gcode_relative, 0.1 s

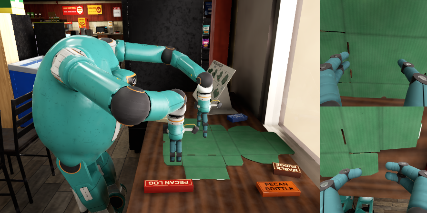R 359 -187 39, 0 9 -100, -1 -100 -9, 46, tips 0 -32 130, 12 31 130, -12 31 130. L 499 58 46, 1 0 -100, 0 -100 0, 109, tips 0 64 146, 12 -63 146, -12 -62 146. Base. Camera 323 -1041 527, -2 95 -32, 100 2 -1

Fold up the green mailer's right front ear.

T1 G91 G1 X0.2 Y0.0 Z-4.1 A0.0 B0.0 C0.0 S46.4
T2 G91 G1 X0.0 Y0.0 Z0.0 A0.0 B0.0 C0.0 S109.6
